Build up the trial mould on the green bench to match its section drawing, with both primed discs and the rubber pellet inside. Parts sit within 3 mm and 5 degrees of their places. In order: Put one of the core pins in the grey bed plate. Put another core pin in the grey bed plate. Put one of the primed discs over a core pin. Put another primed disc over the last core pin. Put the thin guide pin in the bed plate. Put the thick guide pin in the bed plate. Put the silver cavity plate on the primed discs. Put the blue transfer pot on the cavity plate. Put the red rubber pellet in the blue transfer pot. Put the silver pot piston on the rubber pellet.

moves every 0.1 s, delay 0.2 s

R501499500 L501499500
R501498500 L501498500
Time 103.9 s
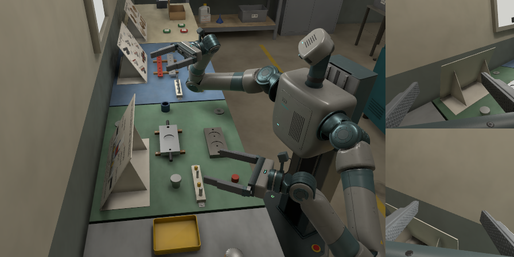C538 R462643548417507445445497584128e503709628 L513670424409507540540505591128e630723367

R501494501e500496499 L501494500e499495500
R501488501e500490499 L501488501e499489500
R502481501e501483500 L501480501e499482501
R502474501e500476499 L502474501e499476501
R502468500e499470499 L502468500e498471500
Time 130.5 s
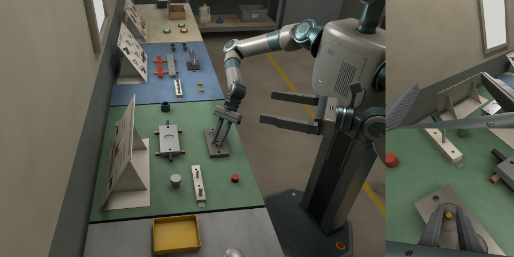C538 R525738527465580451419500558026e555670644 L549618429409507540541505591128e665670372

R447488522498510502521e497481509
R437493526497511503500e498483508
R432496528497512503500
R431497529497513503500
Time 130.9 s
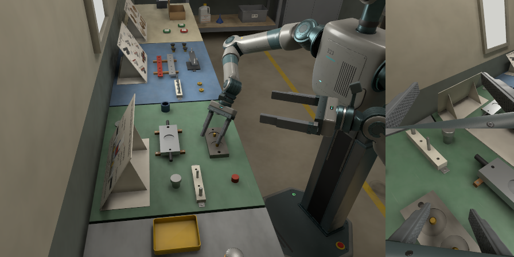C538 R515733531461579453423500564080e554665646 L549618429409507540541505591128e665670372

R430497530497513504500
R431498530497513504500
R431498530497513504500
R431498530497513504500e492500492
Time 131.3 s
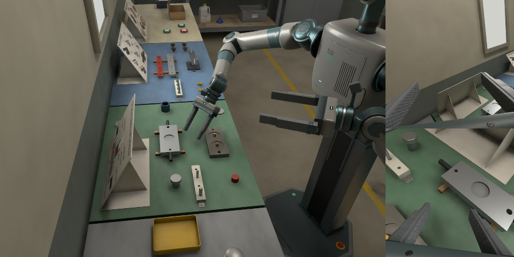C538 R493732540452576456432500574080e554662648 L548618429409507540541505591128e665670372

R431498530497514504500e490501489
R430498530498514504500
R431498531498514504500
R431498531498513505500
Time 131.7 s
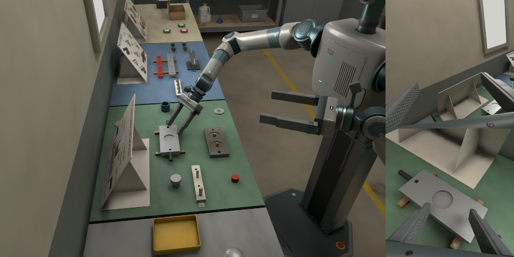C538 R471732549444573461443501582080e552661646 L549618429409507540541505591128e665670372

R431498530498513505500
R431498531499513505500
R431498530499514505500
R432498531499514505500e478507465
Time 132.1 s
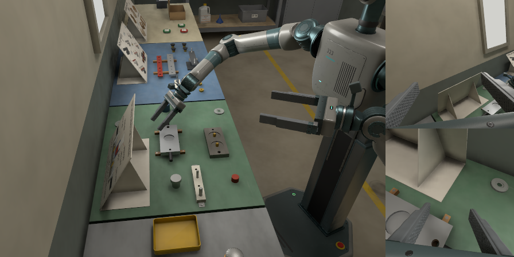C538 R448732559436569468456501590080e548663641 L548618429409507540541505591128e665670372

R432499530499514505500
R434500530499513504500
R437503528499512504500
R448507523500510504500
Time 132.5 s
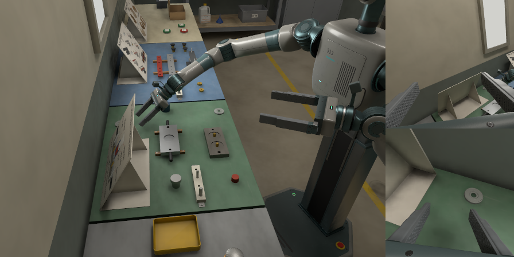C538 R426732569428566477469501595080e542665631 L548618429409507540541505591128e665670372

R464512516500508503500
R480512510
R491507505
hold
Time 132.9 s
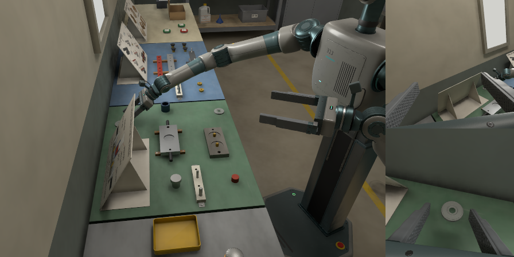C538 R408734576424563484480501598080e535667618 L548618429409507540541505591128e665670372

hold
hold
hold
hold
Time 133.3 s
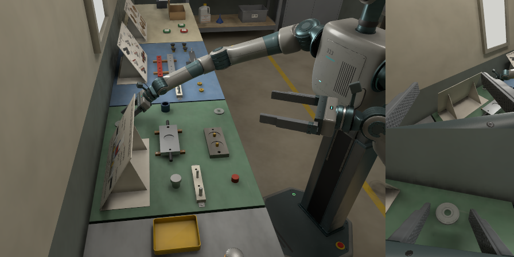C538 R405736578423563486482501598080e534668614 L549618429409507540541505591128e665670372

hold
R502499499
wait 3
R498506498
R494513497
R489518496501500501500
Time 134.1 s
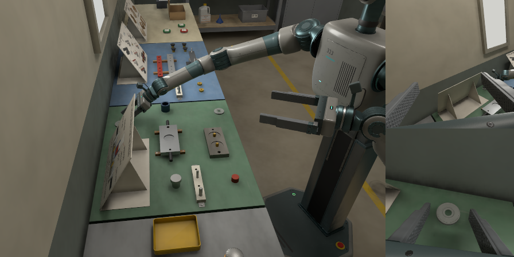C538 R405737577423562486482500598080e534668613 L548618429409507540541505591128e665670372

R486516497
R489510498
hold
hold
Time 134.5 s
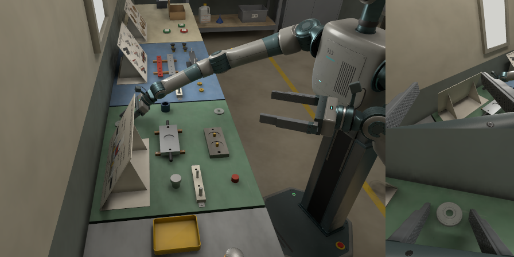C538 R402742576423562486482500598080e532670605 L548618429409507540541505591128e665670372

hold
hold
R502498499500500500460
R502498499500500500460
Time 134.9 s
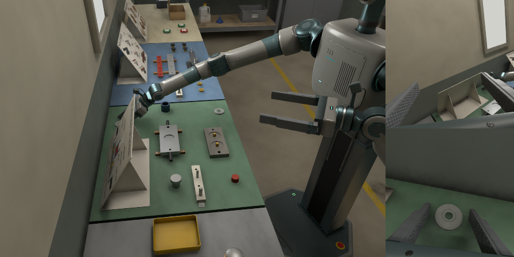C538 R400743576423562486482500598080e531670600 L549618429409507540541505591128e665670372

R502498499500500500460
R503498500
hold
R503498501500500500460
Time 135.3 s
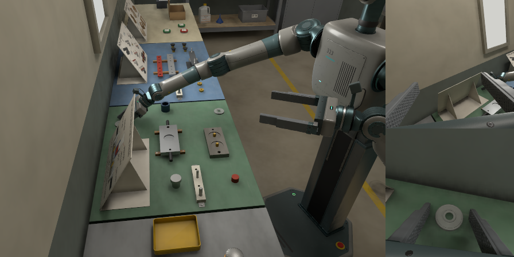C538 R400743576423562486482500598080e530669599 L548618429409507540541505591128e665670372

R503498500500500500490
R503498500500500500490
R503498500500500500490
hold
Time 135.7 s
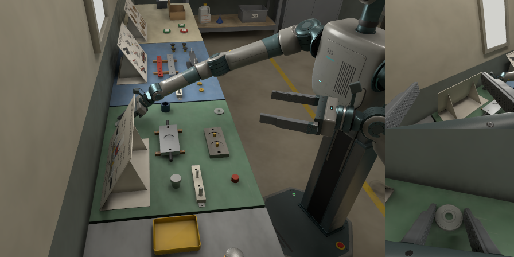C538 R400743576423562486482500598057e530669599 L549618429409507540541505591128e665670372

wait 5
R503497500
hold
hold
hold
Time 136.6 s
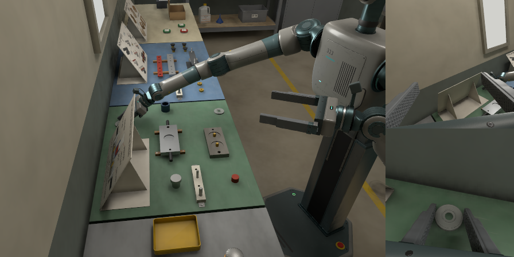C538 R400743576423562486482500598057e531669600 L548618429409507540541505591128e665670372

hold
R503489500
R504480500
R507472498500499500500
R513470496499498500500
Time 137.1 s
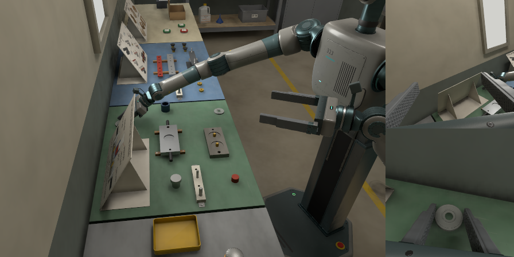C538 R400743576423562486482500598057e531669600 L548618429409507540541505591128e665670372

R528474489499494500500
R544479483499490500500
R558486478500486500500
R566492474500483500500e526494555
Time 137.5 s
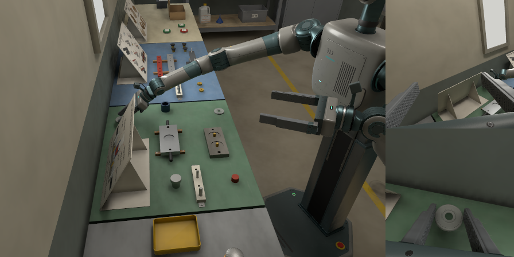C538 R403734575423562485481500598057e533667611 L548618429409507541541505591128e665670372

R570496472500482500500e525493549
R572499471499481500500e524492544
R573500471499481499500e523492539
R573501471499481499500e521491534
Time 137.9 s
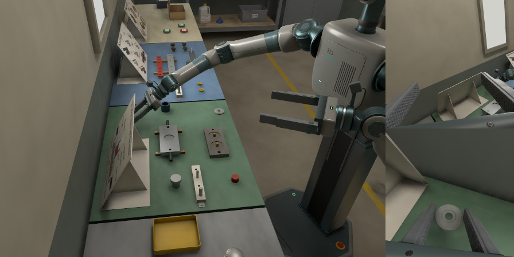C538 R421731568426562474466499594057e541665629 L549618429409507541541505591128e665670372

R573500471500482499500e519490530
R573500471500482500500
R573499471500482500500
R574500471500481499500
